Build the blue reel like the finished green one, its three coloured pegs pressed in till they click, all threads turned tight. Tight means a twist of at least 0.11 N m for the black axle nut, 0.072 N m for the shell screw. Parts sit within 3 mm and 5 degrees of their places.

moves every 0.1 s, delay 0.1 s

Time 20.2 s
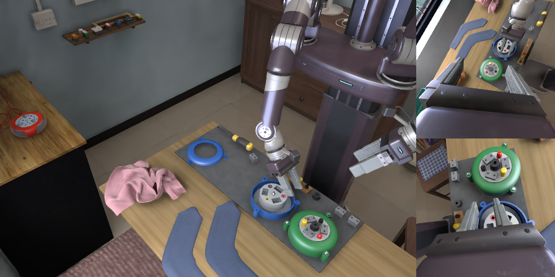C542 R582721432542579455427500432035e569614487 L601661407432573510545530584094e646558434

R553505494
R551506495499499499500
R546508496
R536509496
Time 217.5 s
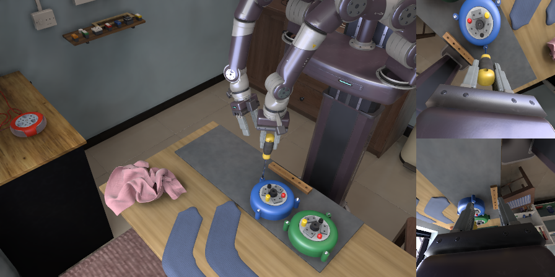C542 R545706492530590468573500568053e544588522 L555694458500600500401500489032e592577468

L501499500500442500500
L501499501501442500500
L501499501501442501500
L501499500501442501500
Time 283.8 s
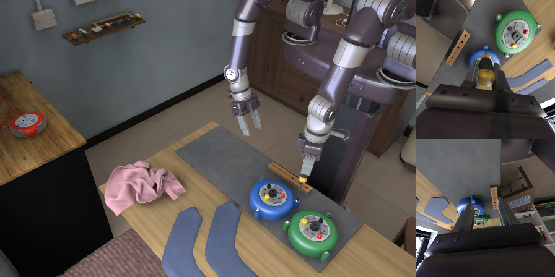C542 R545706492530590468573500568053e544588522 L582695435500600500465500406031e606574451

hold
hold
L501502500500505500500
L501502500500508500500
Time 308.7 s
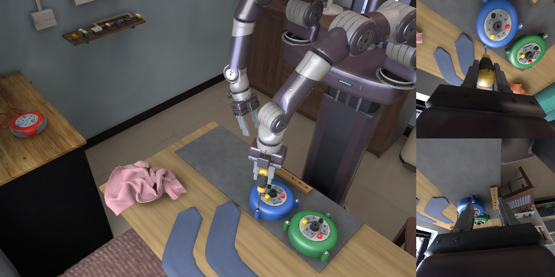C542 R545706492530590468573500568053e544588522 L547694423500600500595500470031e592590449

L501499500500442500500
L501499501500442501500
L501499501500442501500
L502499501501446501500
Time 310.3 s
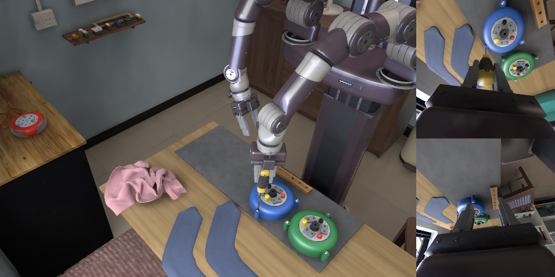C542 R545706492530590467573500568053e544588522 L547695423500600501597500474031e592591449

L502503500499559500500
L501503500499559500500
L501503500498559500500
L501503500498560500500
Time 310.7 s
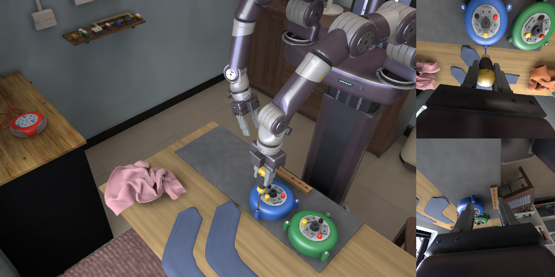C542 R545706492530590467573500568053e544588522 L547695423500600501551501414031e592591449

L501503500498560500500
L501503500499559500500
L501503500499559500500
L502503500498559500500
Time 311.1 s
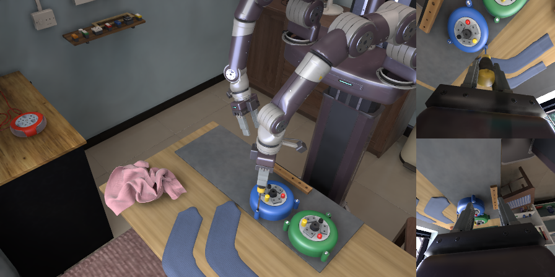C542 R545706492530590468573500568053e544588522 L547695423500600501454501411031e592591449

L502503501498559500500
L501503500499559500500
L501503500499559500500
L502503500499559500500
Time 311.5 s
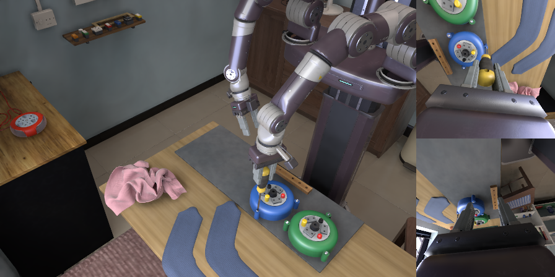C542 R545706492530590467573500568053e544588522 L547695423500600501402500480031e592591449

L502503500499559501500
L502503500499559501500
L502503500499555500500
L501500500499535500500
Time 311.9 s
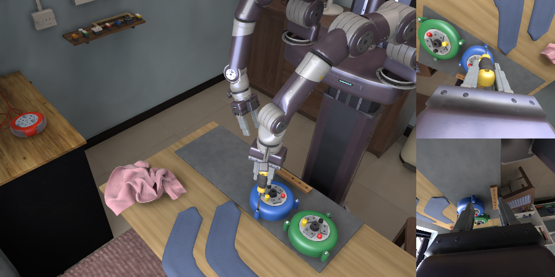C542 R545706492530590467573500568053e544588522 L547695423500600501416500554031e592591449

L501497500499509500500
L501496500500478500500
L501497500500454501500
L501498501500444501500
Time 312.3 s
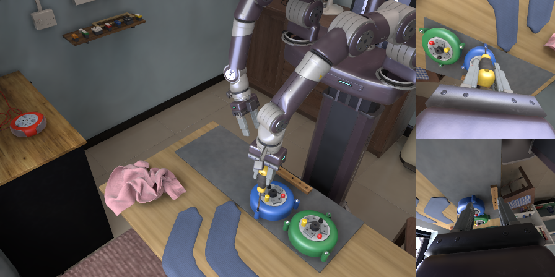C542 R545706492530590468573500568053e544588522 L547694423500600500408500539031e592590449

L501498501500442500500
L501499501501442500500
L501500500501442500500
L501499500501442500500
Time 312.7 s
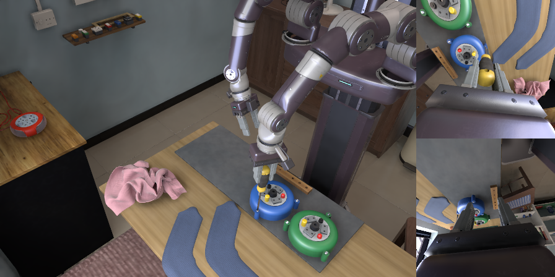C542 R545706492530590468573500568053e544588522 L547694423500600500412500453031e592590449

L501499500500443500500
L501499500500443500500
L501499500500442501500
L501499500501442501500
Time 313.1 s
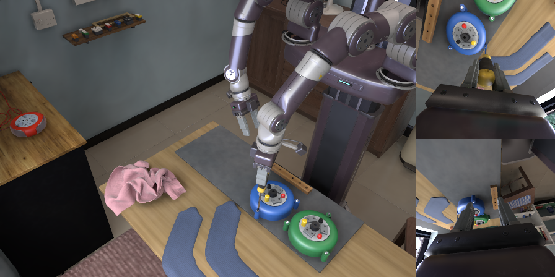C542 R545706492530590468573500568053e544588522 L547694423500600500481500402031e592590449

L501499500501442500500
L501499500501442500500
L501498500500442501500
L502498500500442501500
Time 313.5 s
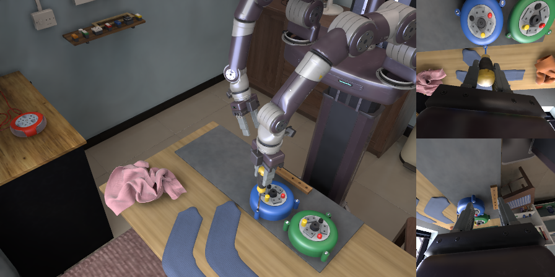C542 R545706492530590468573500568053e544588522 L547694423500600500565500424031e592590449

L502499501501442500500
L502499501501442500500
L501499500500442501500
L501499500500442501500
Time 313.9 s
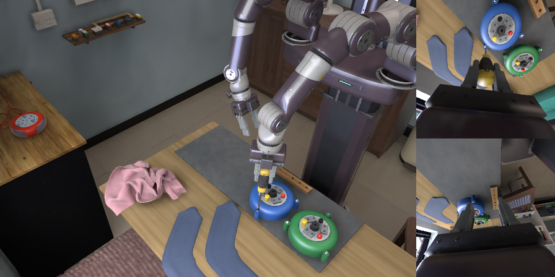C542 R545706492530590468573500568053e544588522 L547694423500600500600500503031e592590449

L502499501501442500500
L502499501501442500500
L501500501500446501500
L501502501500467501500
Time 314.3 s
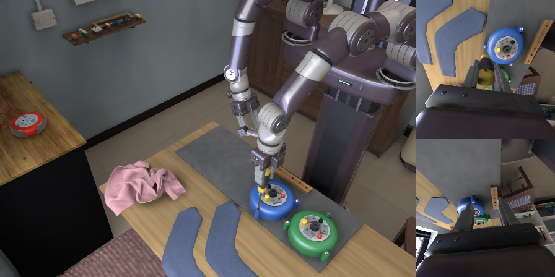C542 R545706492530590468573500568053e544588522 L547695423500600500562500578031e592590449

L501504501500489500500
L501504500
hold
hold
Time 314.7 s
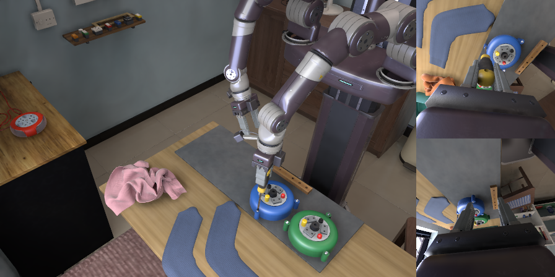C542 R546706492530590467573500568053e544588522 L547695423500600500554500584031e592591449

L501504500500526500500
L502504500499550500500
L502503500499558500500
L501503500499559500500
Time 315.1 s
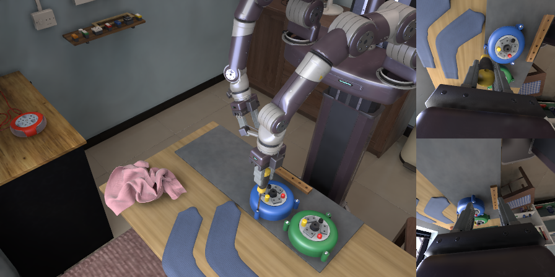C542 R545706492530590468573500568053e544588522 L547695423500600500592500540031e592591449

L501503500499559500500
L501503500499559500500
L501503500499559500500
L501503500499559500500
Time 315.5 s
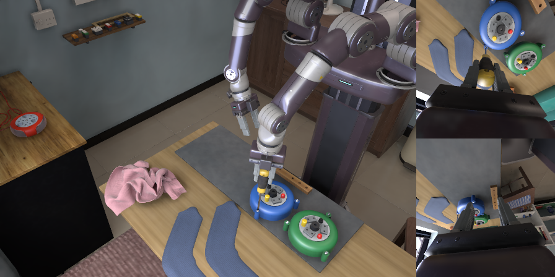C542 R545706492530590468573500568053e544588522 L547695423500600500589501453031e592591449

L501503500499559500500
L501503500499559500500
L501503500499559500500
L501503500498559500500
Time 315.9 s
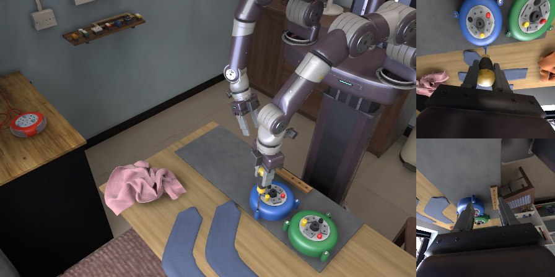C542 R545706492530590467573500568053e544588522 L547695423500600501519501402031e592591449

L501503500498560500500
L501503500499560500500
L501503500499559500500
L502503500499559501500
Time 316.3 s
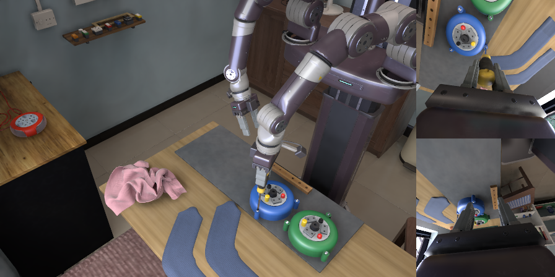C542 R545706492530590468573500568053e544588522 L547695423500600501435501424031e592592449

L502503501499559501500
L501503501498559500500
L501503501498559500500
L502503500499559500500
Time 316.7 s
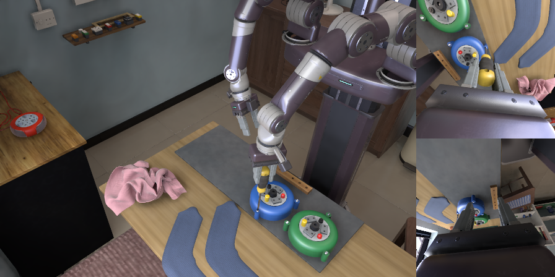C542 R545706492530590467573500568053e544588522 L547695423500600500400500502031e592591449

L502503499499560500500
L502503500499555500500
L502500500499534501500
L501497500500509501500
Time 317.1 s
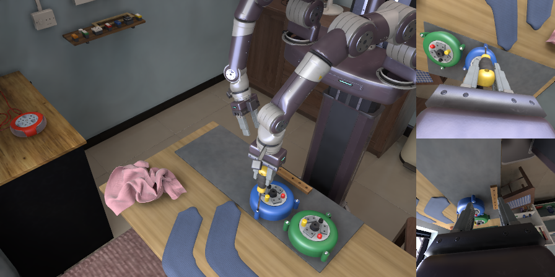C542 R545706492530590468573500568053e544588522 L547695423500600500427500569031e592591449

L501496500500478500500
L501497500500454500500
L501498501500444500500
L501499501501442500500
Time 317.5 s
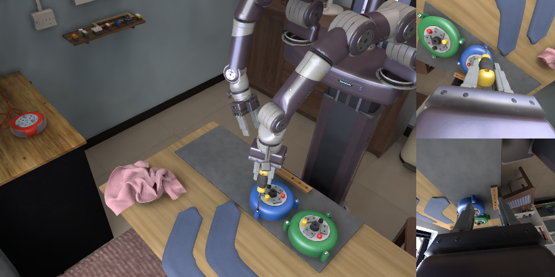C542 R545706492530590468573500568053e544588522 L547695423500600500402500518031e592590449

L501499500501442501500
L501499500500442500500
L501499500500442500500
L500499500501442500500
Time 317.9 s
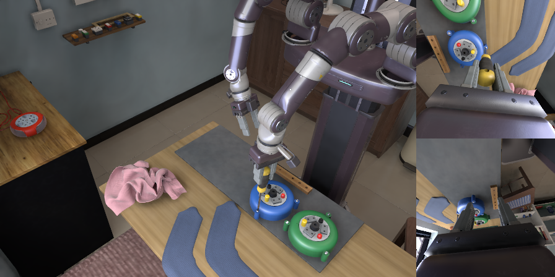C542 R545706492530590468573500568053e544588522 L547695423500600500424500435031e592590449

L501499500501442501500
L501499500500442501500
L501498500500442500500
L501499500501442500500
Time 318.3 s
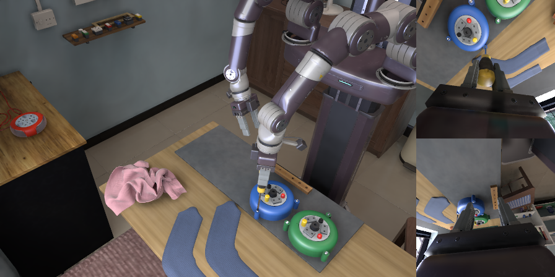C542 R545706492530590468573500568053e544588522 L547694423500600500504500400031e592590449

L501499500501442501500
L502499500501443501500
L502499500501443500500
L502499501501442500500
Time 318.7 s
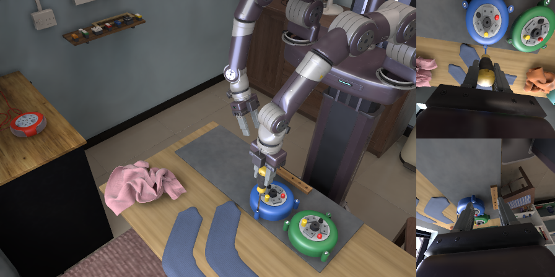C542 R545706492530590468573500568053e544588522 L547695423500600500580500440031e592590449

L501499501500442500500
L501499501500442501500
L501499501500442501500
L502498500501442500500
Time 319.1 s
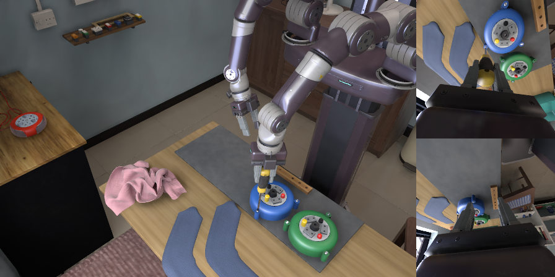C542 R545706492530590468573500568053e544588522 L547695423500600500597500525031e592590449

L502499500501442500500
L501500501500446501500
L501502501500467501500
L501504501500489500500
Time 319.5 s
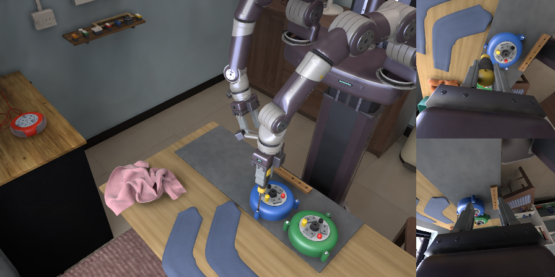C542 R545706492530590468573500568053e544588522 L547695423499600500556500583031e592590449

L501504500
hold
hold
L501504500499521500500
